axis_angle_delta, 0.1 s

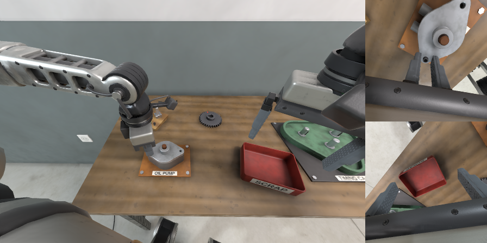R 308 -115 1017, 0 1 -100, 26 97 1, 110. L 291 191 889, 0 0 -100, -80 -60 0, 19. Base. Head 19 44. Camera 118 26 1210, 68 23 -70, 32 -95 0

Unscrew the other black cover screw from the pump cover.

right position: 0.0 0.0 0.0
left position: 0.0 0.0 0.0; rotation: 0.00 0.00 -1.00 29.5
base: 0.0 0.0 0.0
